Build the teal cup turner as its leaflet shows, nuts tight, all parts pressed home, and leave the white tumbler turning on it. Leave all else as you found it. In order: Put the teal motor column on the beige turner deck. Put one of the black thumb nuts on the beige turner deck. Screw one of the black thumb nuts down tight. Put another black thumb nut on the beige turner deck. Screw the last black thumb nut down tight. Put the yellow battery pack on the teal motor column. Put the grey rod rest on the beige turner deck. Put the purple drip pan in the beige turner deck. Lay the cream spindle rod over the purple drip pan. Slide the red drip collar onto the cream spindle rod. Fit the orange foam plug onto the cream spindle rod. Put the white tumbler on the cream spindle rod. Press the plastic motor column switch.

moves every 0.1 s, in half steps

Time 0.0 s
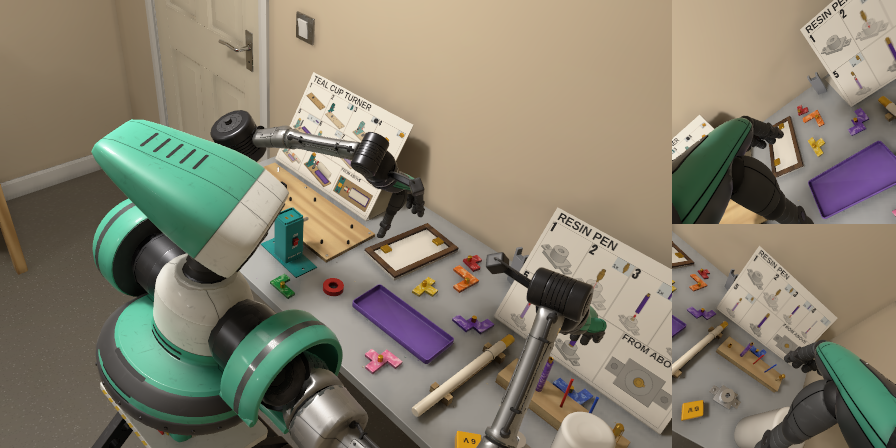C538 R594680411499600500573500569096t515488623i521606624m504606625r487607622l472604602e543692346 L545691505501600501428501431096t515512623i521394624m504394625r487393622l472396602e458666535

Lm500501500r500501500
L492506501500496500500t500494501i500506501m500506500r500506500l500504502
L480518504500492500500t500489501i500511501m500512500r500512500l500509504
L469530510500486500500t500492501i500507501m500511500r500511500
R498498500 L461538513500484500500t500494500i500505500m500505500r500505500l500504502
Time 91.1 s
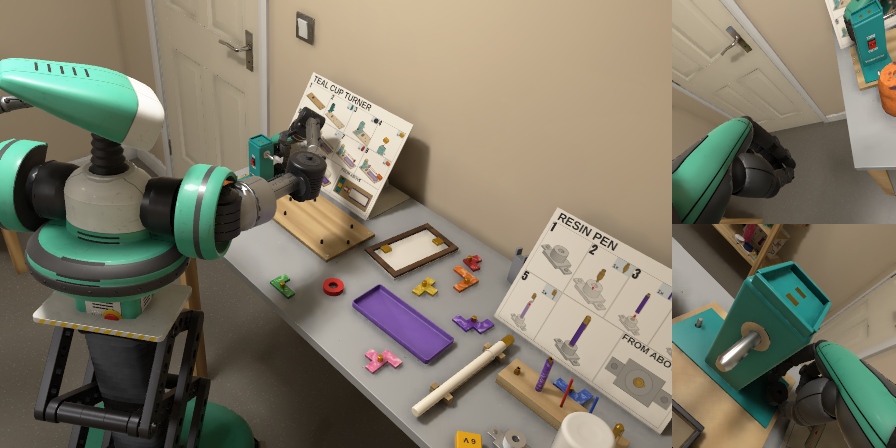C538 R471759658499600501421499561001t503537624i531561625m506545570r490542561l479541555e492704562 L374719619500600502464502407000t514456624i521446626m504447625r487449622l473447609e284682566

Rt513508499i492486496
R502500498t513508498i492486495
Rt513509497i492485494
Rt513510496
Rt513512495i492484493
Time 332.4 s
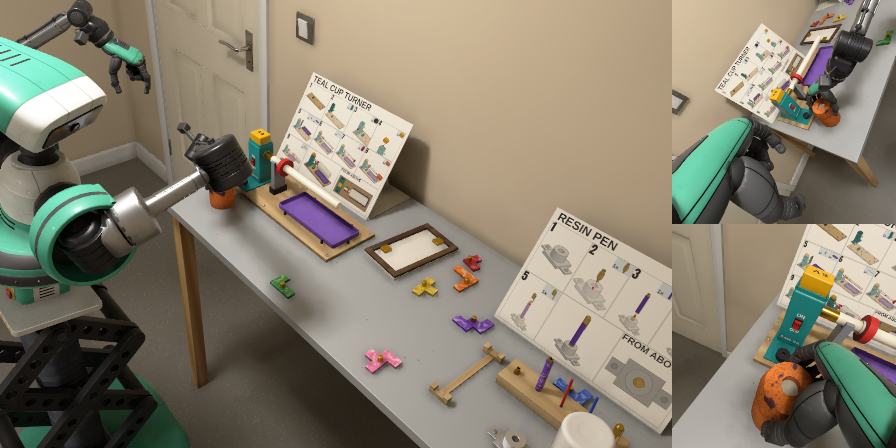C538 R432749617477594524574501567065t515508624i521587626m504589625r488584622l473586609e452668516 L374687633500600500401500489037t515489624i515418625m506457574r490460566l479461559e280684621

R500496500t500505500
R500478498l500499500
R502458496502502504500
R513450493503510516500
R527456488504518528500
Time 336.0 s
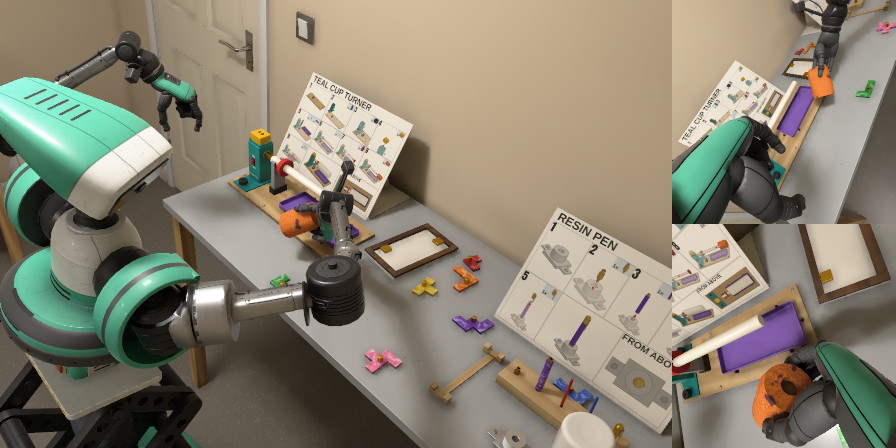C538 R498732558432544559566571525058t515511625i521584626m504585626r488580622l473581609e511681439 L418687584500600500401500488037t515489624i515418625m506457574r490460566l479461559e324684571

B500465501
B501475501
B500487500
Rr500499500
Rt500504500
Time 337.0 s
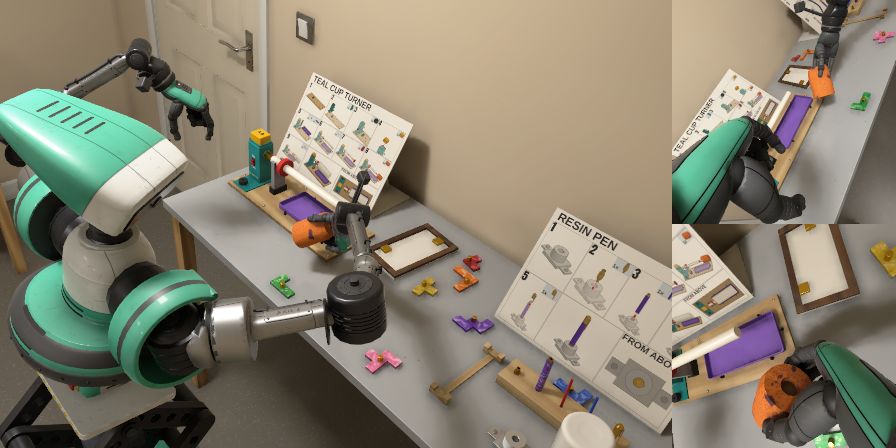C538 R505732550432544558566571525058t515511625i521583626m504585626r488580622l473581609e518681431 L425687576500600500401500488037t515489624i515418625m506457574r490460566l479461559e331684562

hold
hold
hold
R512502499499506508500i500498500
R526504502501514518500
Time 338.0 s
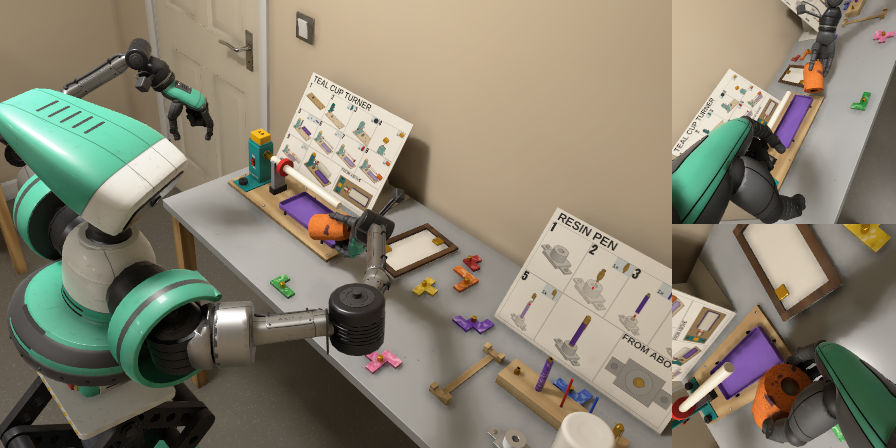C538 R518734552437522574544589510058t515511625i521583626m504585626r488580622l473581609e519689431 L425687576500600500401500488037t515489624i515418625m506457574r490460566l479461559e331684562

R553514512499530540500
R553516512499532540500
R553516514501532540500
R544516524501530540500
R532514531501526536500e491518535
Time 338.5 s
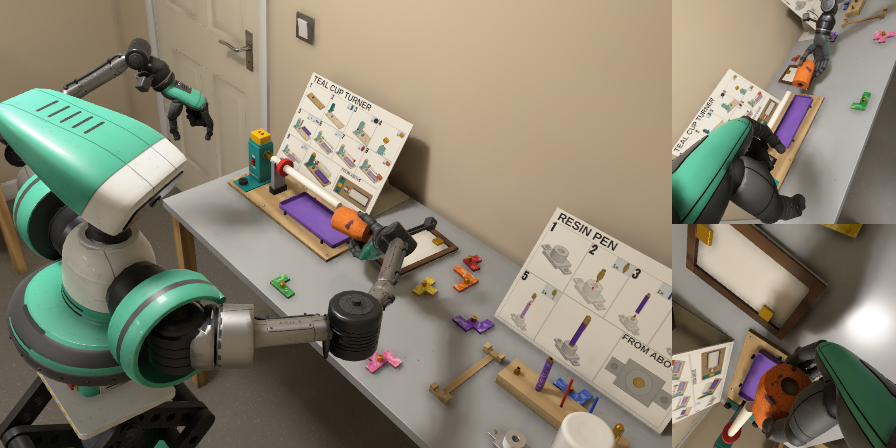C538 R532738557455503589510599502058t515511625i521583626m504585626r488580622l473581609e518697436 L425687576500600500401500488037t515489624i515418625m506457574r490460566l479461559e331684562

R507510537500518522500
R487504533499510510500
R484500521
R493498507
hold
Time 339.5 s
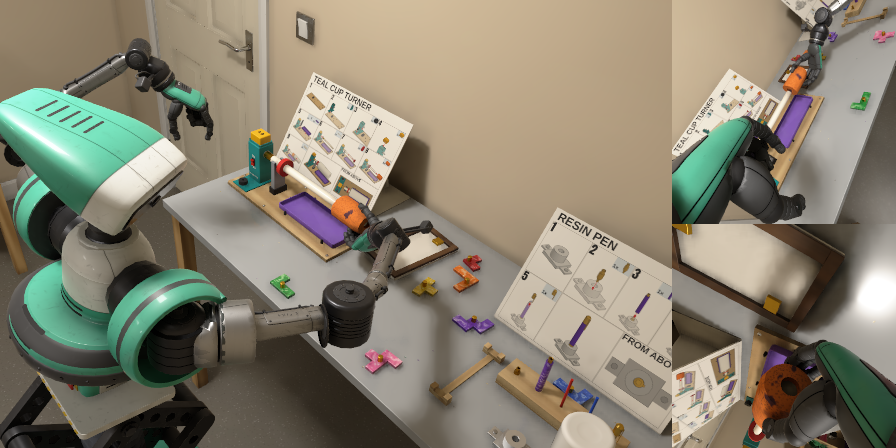C538 R530739567464498593498600502058t515511625i521583626m504585626r488580622l473581609e516698444 L424687576500600500401500488037t515489624i515418625m506457574r490460566l479461559e331684562

hold
hold
R500500500
hold
R498500502
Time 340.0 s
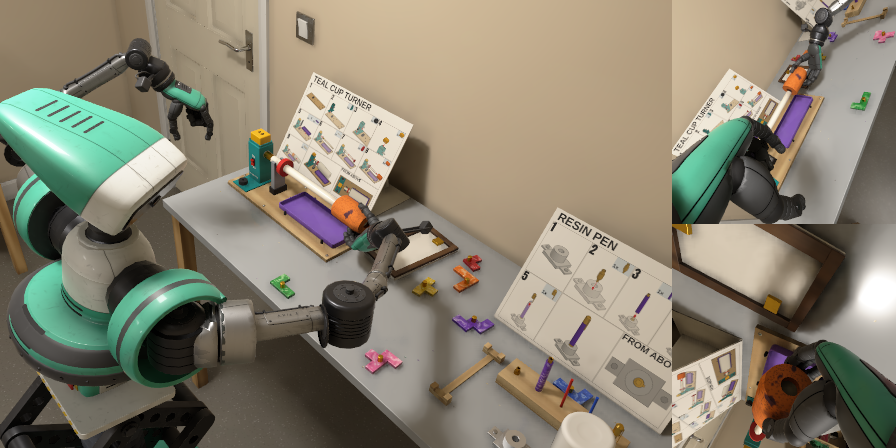C538 R530739567464497593498600502058t515511625i521583626m504585626r488580622l473581609e516698443 L425687576500600500401500488037t515489624i515418625m506457574r490460566l479461559e331684562

R496500502
R494500504
R496502504
hold
R498500502
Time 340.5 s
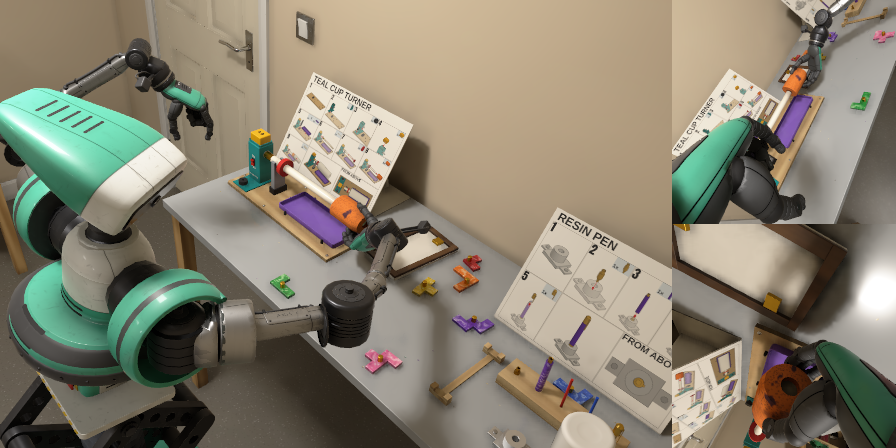C538 R529739568464497593498600502058t515511625i521583626m504585626r488580622l473581609e516699444 L425687576500600500401500488037t515489624i515418625m506457574r490460566l479461559e331684562

R496498502
R494500504
R496500504
R496500506
R496498506
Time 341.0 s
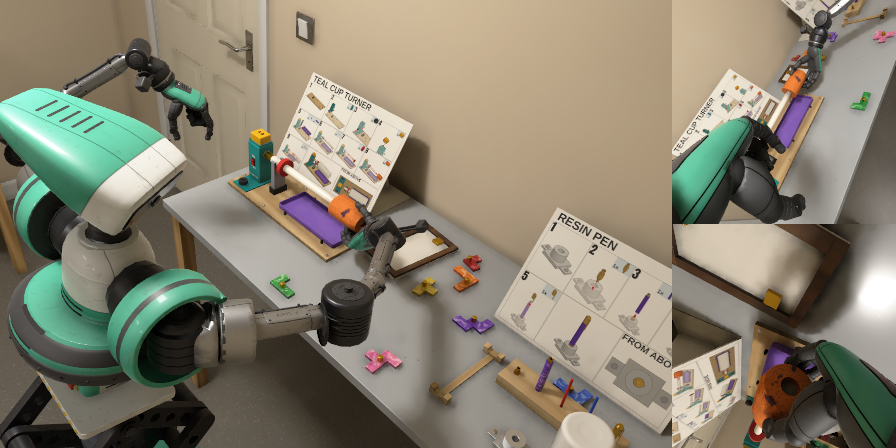C538 R528739569464497593498600502058t515511625i521583626m504585626r488580622l473581609e515699445 L425687576500600500401500488037t515489624i515418625m506457574r490460566l479461559e331684562

R496498506
hold
R498498502
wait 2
Rt500503500
Rt500501500i500499500m500499500
Rt500499500i500501500m500501500r500501500l500501500
Rt500499500i500502500m500502500r500502500l500502500
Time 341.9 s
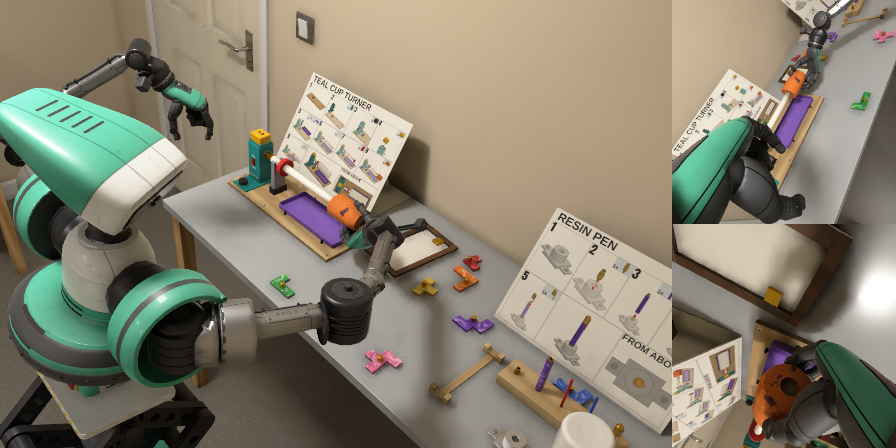C538 R527739569464498593498600502060t515510625i521584626m504585626r488580622l472581609e515699445 L425687576500600500401500488037t515489624i515418625m506457574r490460566l479461559e331684562

Rt500499500
Rt500499500
hold
R498500502
R494500506
R491500509
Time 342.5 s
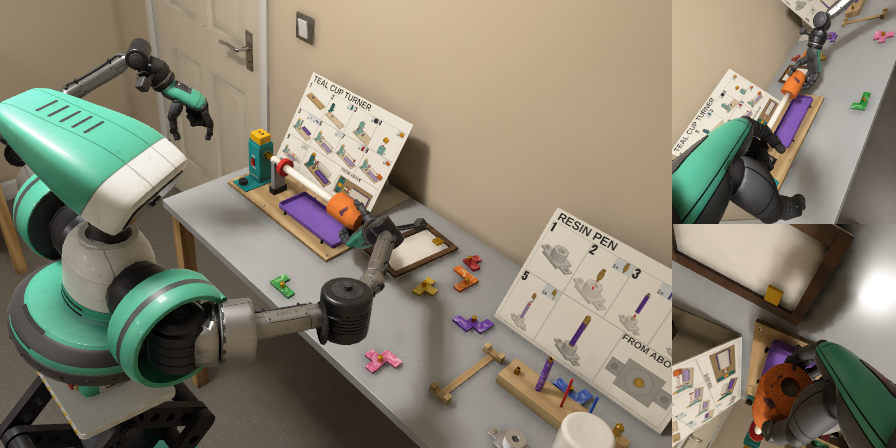C538 R527739570464497593498600502064t515508625i521586626m504587626r488582622l472583609e515699446 L425687576500600500401500488037t515489624i515418625m506457574r490460566l479461559e331684562

R491498509t500503500i500499500m500499500l500501500
R491498509t500506500i500498500m500498500
R491498509
R491498509i500497500l500499500
R493498509
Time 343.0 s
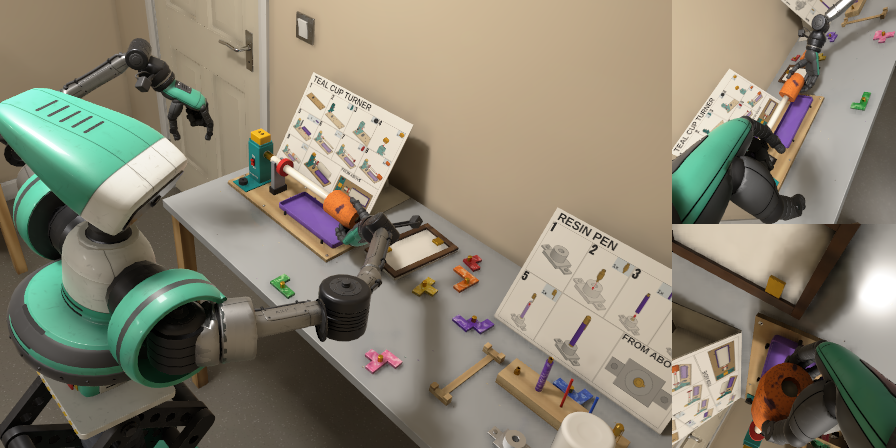C538 R524739572464498593498600502064t515509625i521586626m504588626r488583622l472584609e514699448 L425687576500600500401500488037t515489624i515418625m506457574r490460566l479461559e331684562

R493498509m500497499
R491500509
R493500507i500498500
hold
hold
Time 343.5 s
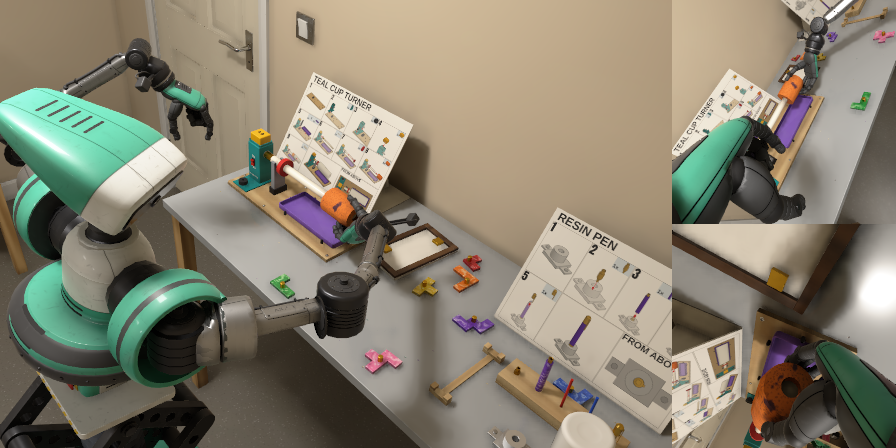C538 R523739574464498593498600502065t515507625i521586626m504588625r488583622l472583609e513699450 L425687576500600500401500488037t515489624i515418625m506457574r490460566l479461559e331684562

hold
hold
hold
R500498498
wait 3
Rt500512499i499494500m501495500
Rt501521498i499490500m501493500r500497499
Rt501525497i499488499m501491499
hold
Ri499488499r501496500
hold
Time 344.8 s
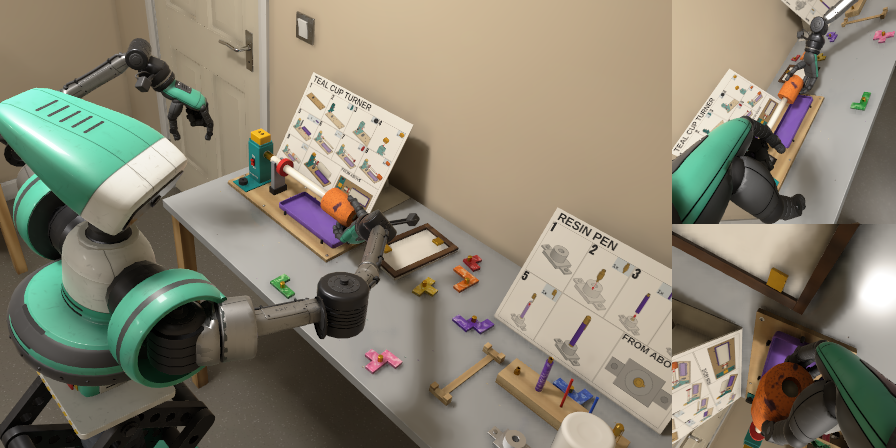C538 R523739574464498593498600502064t515509625i521585625m504588625r488583621l472583609e514699449 L425687576500600500401500488037t515489624i515418625m506457574r490460566l479461559e331684562

hold
R494500506
R489500513
R484498519
R482498519
R480498519
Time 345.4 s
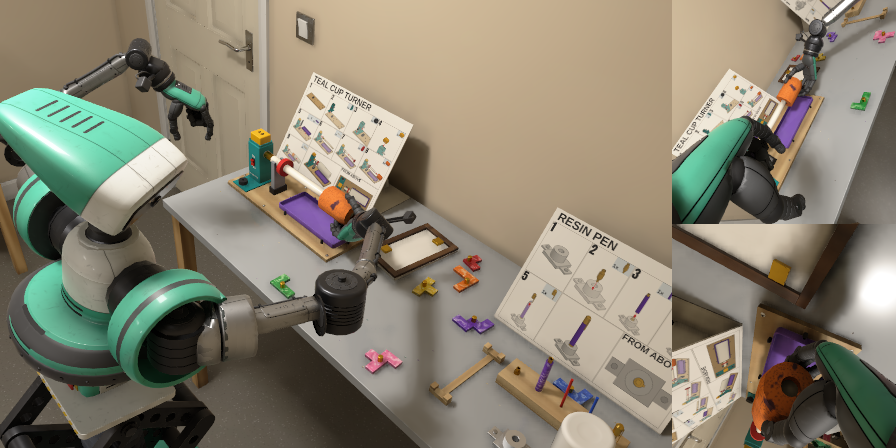C538 R521739577464498593498600502064t515509625i521585625m504588625r488583621l472583609e512699452 L425687576500600500401500488037t515489624i515418625m506457574r490460566l479461559e331684562

R480498522
R478498524
R474498526
R472496528
R470496528t497523497e490492523
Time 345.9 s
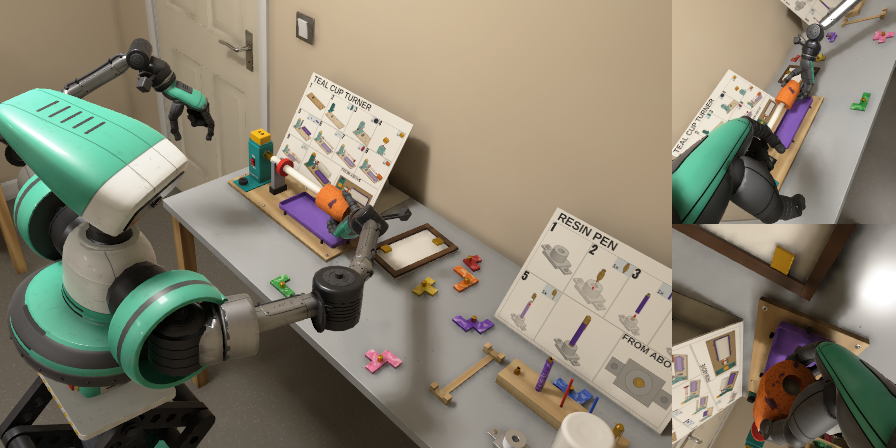C538 R519739580465498594499600502062t517509625i521585625m504588625r488583621l472583609e511699455 L425687576500600500401500488037t515489624i515418625m506457574r490460566l479461559e331684562

R474496522
hold
hold
Rt496523497
R485496511
R483496515
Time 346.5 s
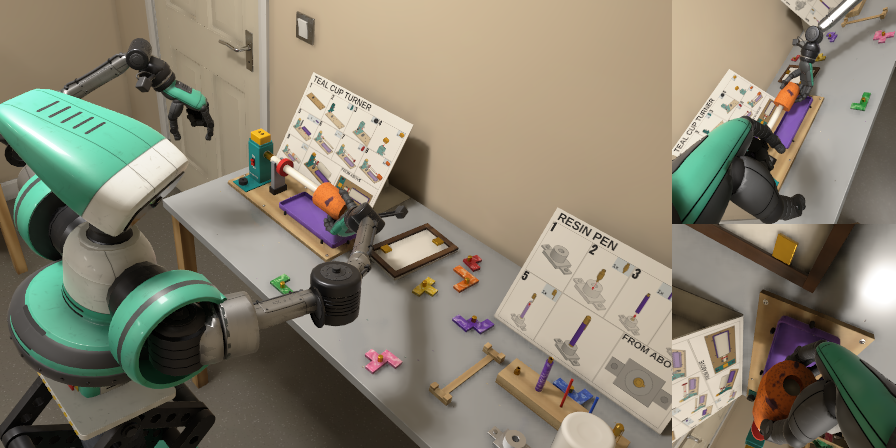C538 R517739582465498594498600502062t517509624i521585625m504588625r488583622l472583609e510698456 L425687576500600500401500488037t515489624i515418625m506457574r490460566l479461559e331684562

R479496516
R476498518
R476498520
R476498520t496523497
R476496520
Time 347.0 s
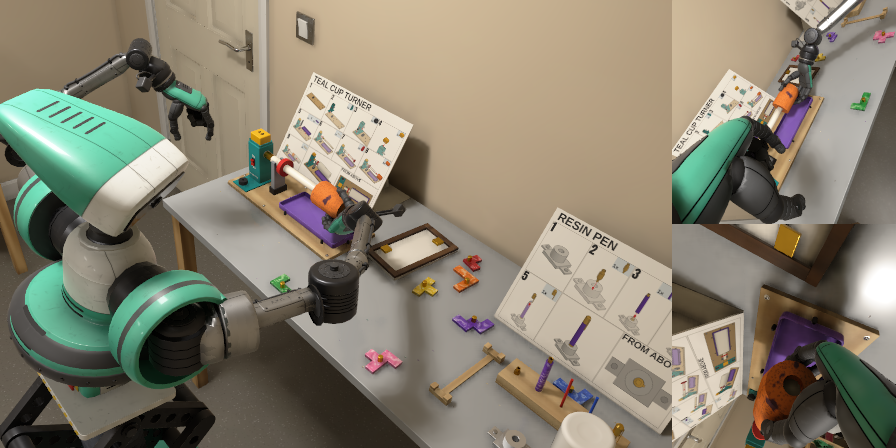C538 R515739584465498594498600502062t516509624i521585625m504588625r488584621l472583609e509698458 L425687576500600500401500488037t515489624i515418625m506457574r490460566l479461559e331684562

R476498518
R476498518
R476498520
R476498520
R474496520
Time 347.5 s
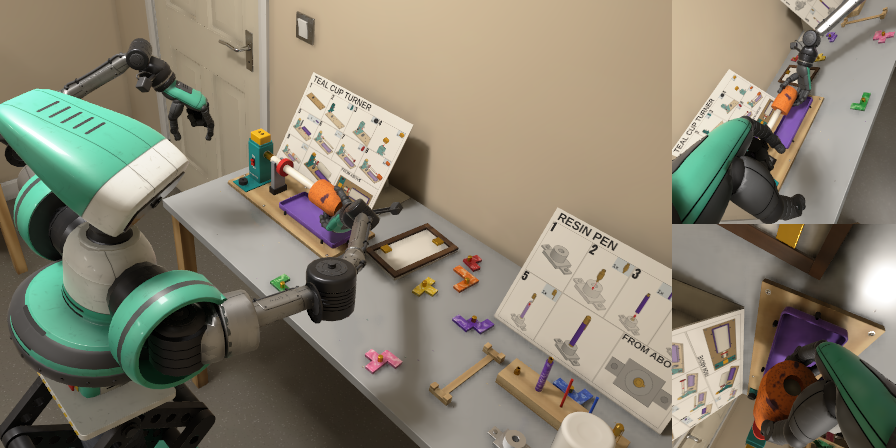C538 R514739585465498594499600502062t516509624i521584625m504588625r488584621l472583609e508698460 L425687576500600500401500488037t515489624i515418625m506457574r490460566l479461559e331684562

R472496522
R470496526t501524497m500492500r500497500
R472498524
R474498520
R476498518t497522497
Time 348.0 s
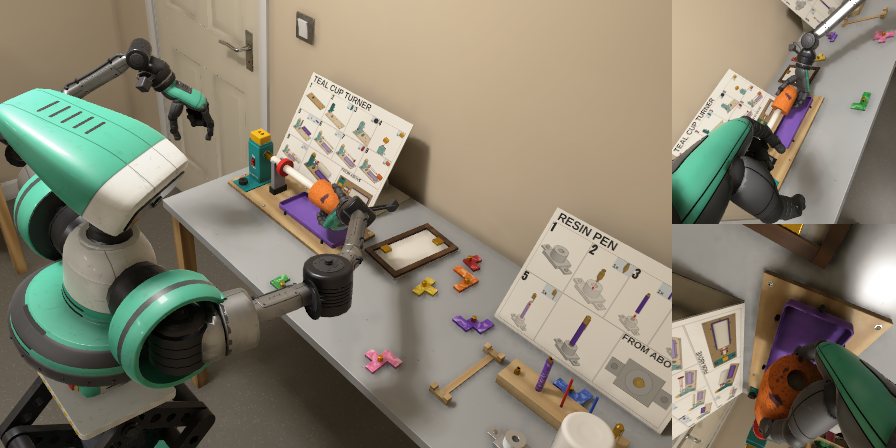C538 R512739588465498594499600502061t519510624i521584625m504589625r488584622l472583609e507698462 L425687576500600500401500488037t515489624i515418625m506457574r490460566l479461559e331684562

hold
R477498516
Rt498522497
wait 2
R481498513
R483498509
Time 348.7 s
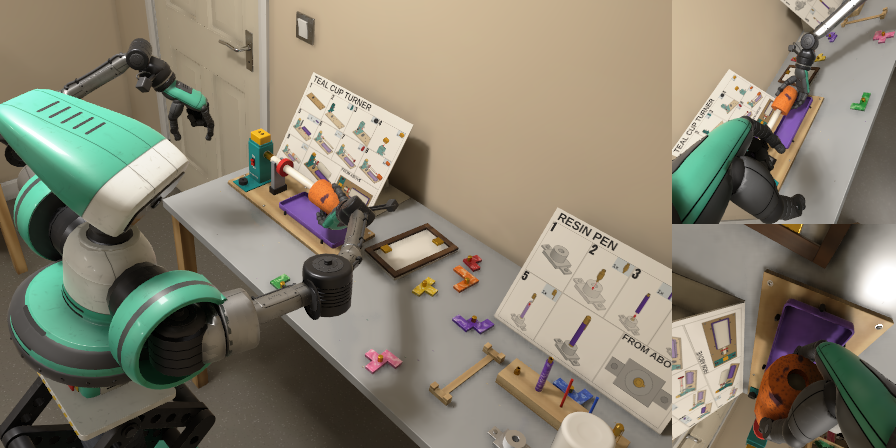C538 R512739588465498594499600502061t519510624i521584625m504589625r488584622l472583609e506698462 L425687576500600500401500488037t515489624i515418625m506457574r490460566l479461559e331684562

R485498507
R488498505
R490498501
R492498499
R498498500500500500500
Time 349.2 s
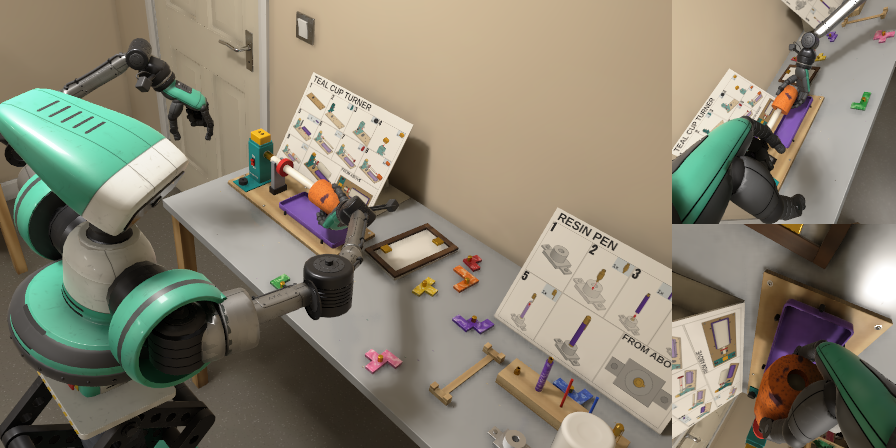C538 R512739588465498594499600502061t519510624i521584625m504589625r488584622l472583609e507698461 L425687576500600500401500488037t515489624i515418625m506457574r490460566l479461559e331684562

R496498500
R494498500
hold
hold
hold
Rt498518499i500491500m500493500r500497500
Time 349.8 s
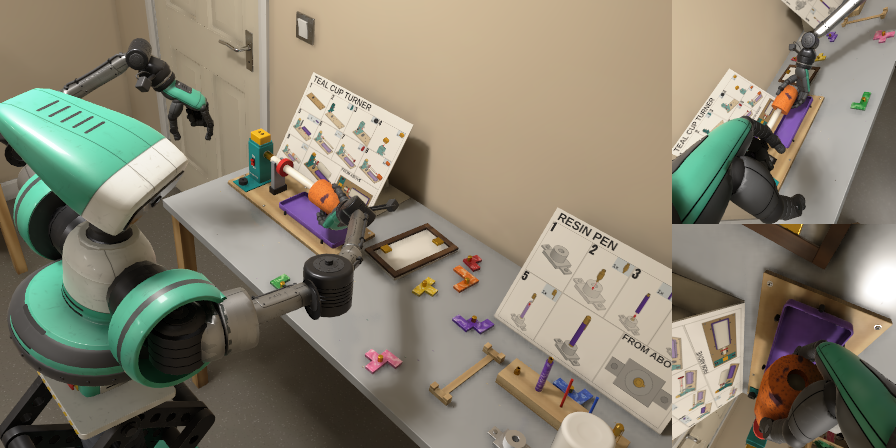C538 R512739588465498594499600502062t519510624i521585625m504589625r488584622l472583609e507698461 L425687576500600500401500488037t515489624i515418625m506457574r490460566l479461559e331684562

R494498498500498502500t499507500i500497500m500497500r500499500
Rt500499500i500501500m500501500r500501500
Rt500499500m500501500r500501500l500502500
Rt500498500i499501500m500502500r500502500l500503500
Rt499498500i499502500m500502500r500502500l500503500
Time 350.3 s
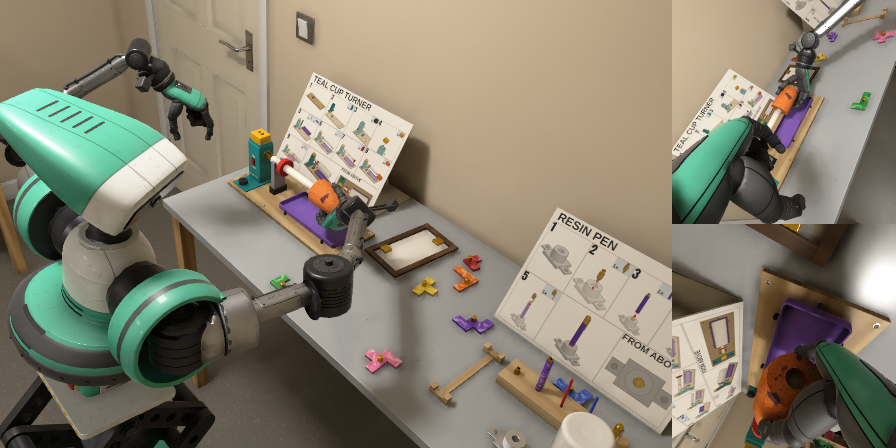C538 R511739587464498593498600502067t519508624i521588625m504591625r487587622l472585609e507698461 L425687576500600500401500488037t515489624i515418625m506457574r490460566l479461559e331684562

Rt499494500i499504500m500505500r500506500l500506500
Rt498489500i500510500m500510500r500510500l500511497
Rt497485500i500515500m500514500r500514500l500514495
Rt497485499m500510500r500515500l500512494
Ri500507499l500508496
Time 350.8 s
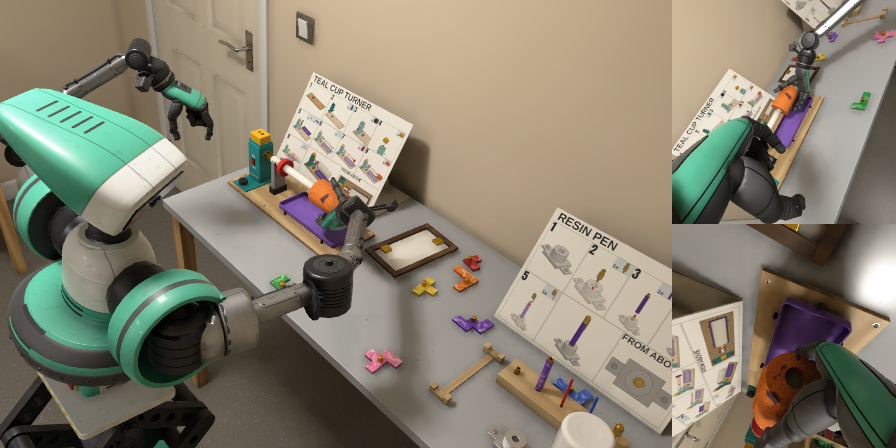C538 R511739587464498593498600502096t516489624i521604625m504606626r487605622l472600604e507698461 L425687576500600500401500488037t515489624i515418625m506457574r490460566l479461559e331684562

hold
hold
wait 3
R502500498
R513500483
R529500466
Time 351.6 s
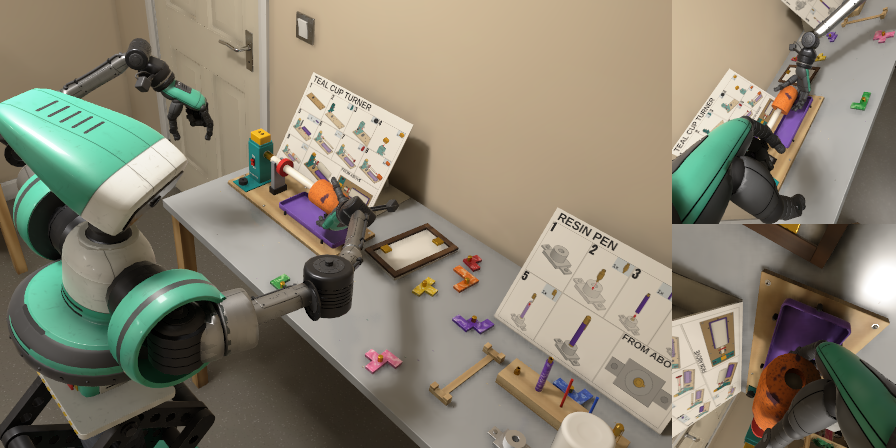C538 R512739586464498593498600502096t515487623i521606624m504606626r487607622l472604602e508698460 L424687576500600500401500488037t515489624i515418625m506457574r490460566l479461559e331684562

R540498449
R547496440500498498500
R548488426495496492500
R547480411489494487500e530464428
R548472403487494483500e528454424
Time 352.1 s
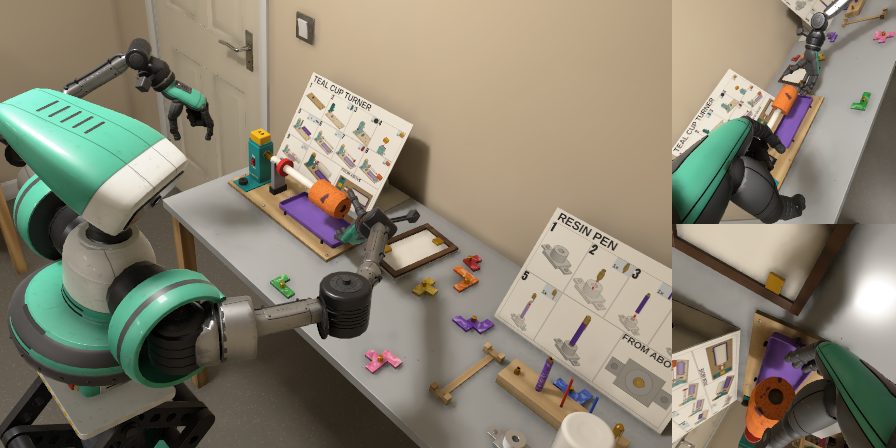C538 R524737570463503593503600498096t515487623i521606624m504606626r487607622l472604602e515695445 L425687576500600500401500488037t515489624i515418625m506457574r490460566l479461559e331684562

R546468399485492481500e520452421
R546468397483492481500e514456423
R546464397484490479500e510458429
R546466397484490479500e504462428
R546464399484490479500
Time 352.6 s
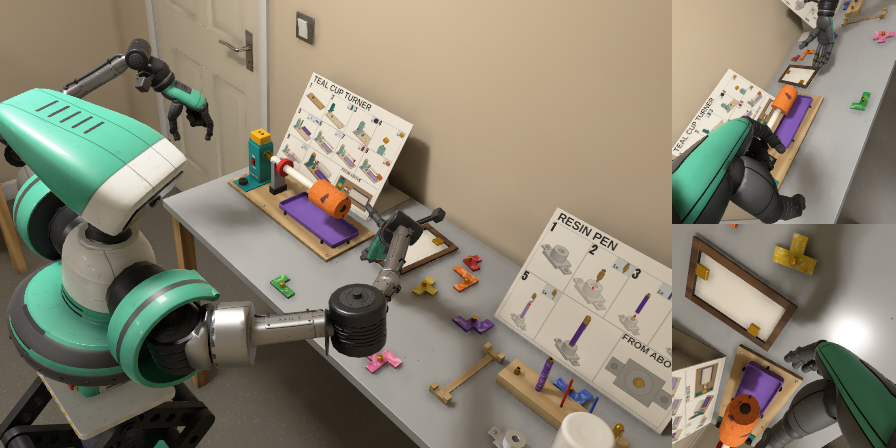C538 R537730543459522588521597486096t515487623i521606624m504606626r487607622l472604602e519684426 L425687576500600500401500488037t515489624i515418625m506457574r490460566l479461559e331684562

R546462399483492481500
R544462399483492481500
R546462399482492478500
R546462401482490478500e488478445
R546462401484490479500e486480449
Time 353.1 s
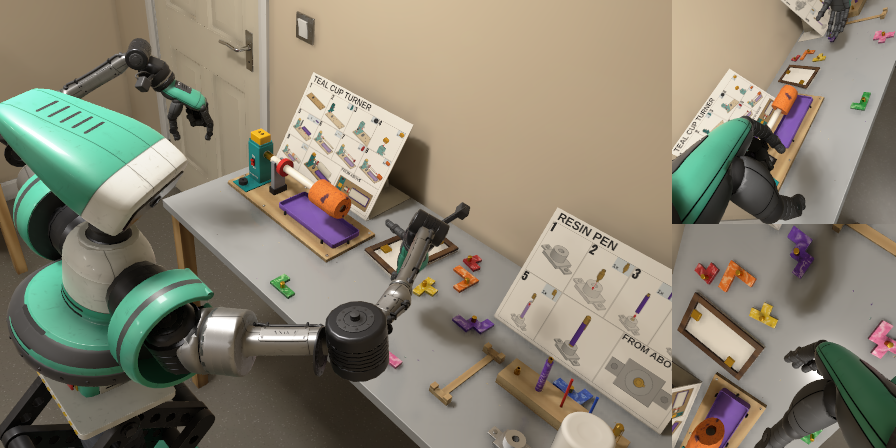C538 R549721517459542581540588475096t515487623i521606624m504606626r487607622l472604602e518679409 L425687576500600500401500488037t515489624i515418625m506457574r490460566l479461559e331684562

R544460401483492481500e486486451
R544462399483492481500e486486455
R546462399482492478500
R546460399484490479500
R544462401484492479500
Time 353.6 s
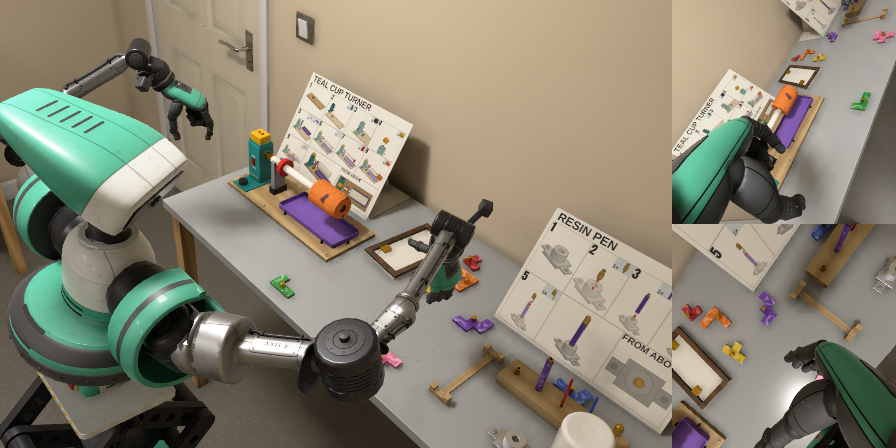C538 R561712491462560571557575467096t515487623i521606624m504606626r487607622l472604602e514676397 L425687576500600500401500488037t515489624i515418625m506457574r490460566l479461559e331684562

R544464401484492479500
R546464401482492478500
R546464399481492480500
R544464399483492481500e486498473
R544466399484492479500e482496471
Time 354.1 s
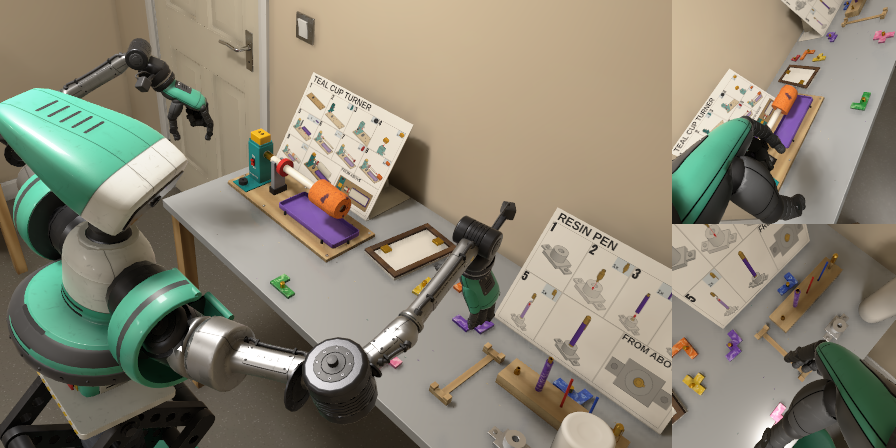C538 R573704466470575559572558462096t515487623i521606624m504606626r487607622l472604602e511676388 L425687576500600500401500488037t515489624i515418625m506457574r490460566l479461559e331684562

R544468399484492479500
R544470399484490479500
R546470399484492479500
R546474399486492479500
R544476397485492481500
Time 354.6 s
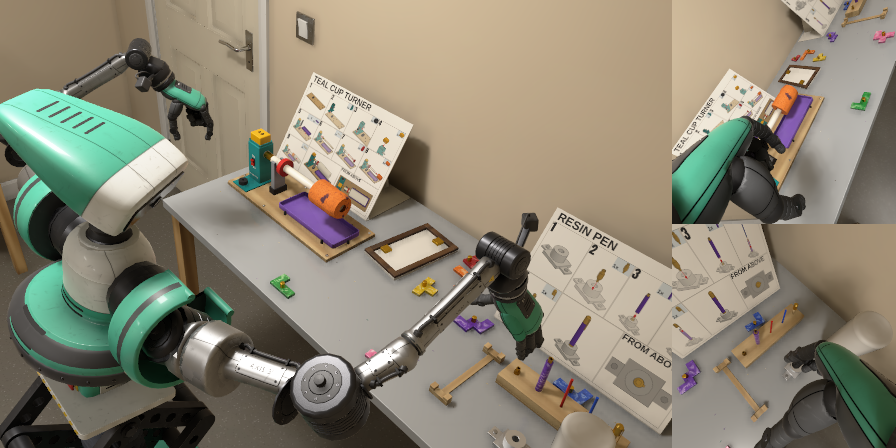C538 R585697442480586547583540461096t515487623i521606624m504606626r487607622l472604602e508678382 L425687576500600500401500488037t515489624i515418625m506457574r490460566l479461559e331684562

R544476397483492481500
R544480397483492481500
R544482399486492479500
R546484397486492479500
R546486397486492479500e495498492
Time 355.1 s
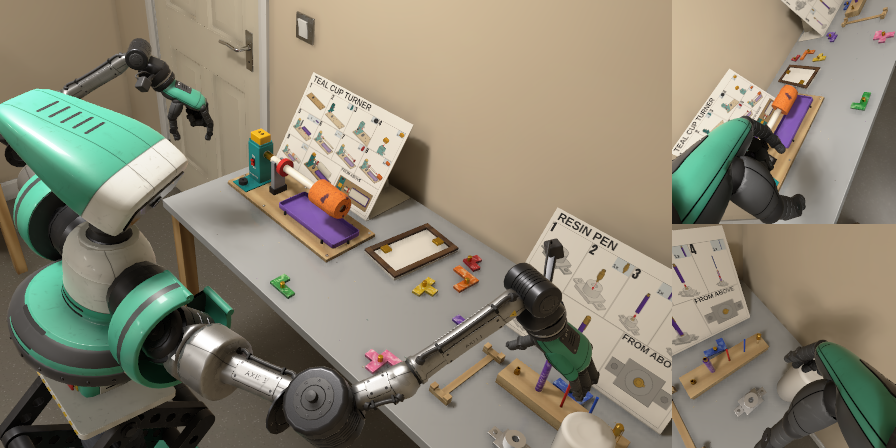C538 R597693415493593535591521464096t515487623i521606624m504606626r487607622l472604602e506679379 L425687576500600500401500488037t515489624i515418625m506457574r490460566l479461559e331684562

R546492397488492479500e495496492
R544502405487494481500
R541516417487494483500
R530530450491496487500
R518538481
